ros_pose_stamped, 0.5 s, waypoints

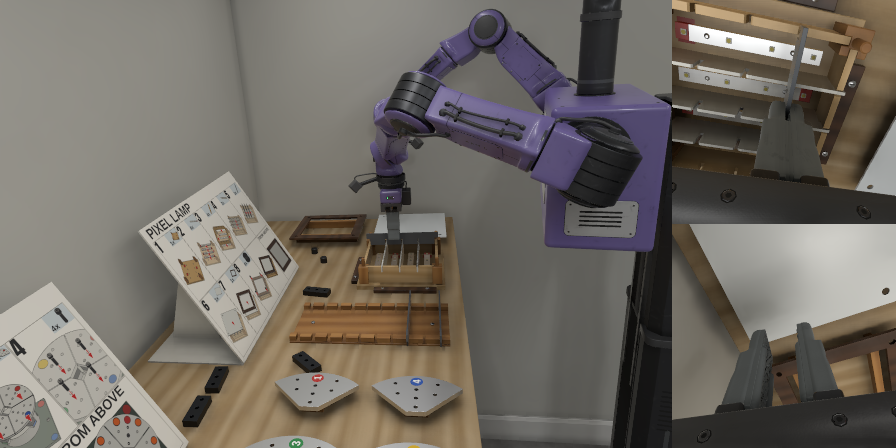R 531 -340 131, 0 0 -100, 0 100 0, 23. L 463 -85 83, -1 0 -100, 17 -98 0, 2. Base. Camera 169 1060 531, 34 -88 -33, -94 -33 -8
right_pose: {position: {x: 0.5306, y: -0.3405, z: 0.1308}, orientation: {x: -0.001, y: 1.000, z: 0.001, w: 0.002}}
right_gripper: {position: 0.0231}
left_pose: {position: {x: 0.4629, y: -0.0847, z: 0.0834}, orientation: {x: -0.996, y: -0.088, z: 0.003, w: 0.002}}
left_gripper: {position: 0.0019}
base: {forward: 0.0000, left: 0.0000, turn_left: 0.000}

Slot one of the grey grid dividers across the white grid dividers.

right_pose: {position: {x: 0.5306, y: -0.3403, z: 0.1307}, orientation: {x: -0.001, y: 1.000, z: 0.001, w: 0.002}}
left_pose: {position: {x: 0.4637, y: -0.0852, z: 0.0734}, orientation: {x: -0.996, y: -0.084, z: 0.019, w: 0.000}}
left_gripper: {position: 0.0003}
base: {forward: 0.0001, left: 0.0000, turn_left: 0.000}
